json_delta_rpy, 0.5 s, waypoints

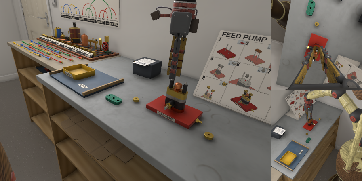R 681 68 1009, 0 0 -100, 74 68 0, 24. Camera 312 -327 1194, 45 77 -45, 88 -48 6

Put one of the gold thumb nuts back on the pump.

{"arm": {"position": {"x": 5.0, "y": -57.9, "z": 16.5}, "rotation": {"roll": 0.0, "pitch": 0.0, "yaw": 45.3}, "grip": 0.25}}
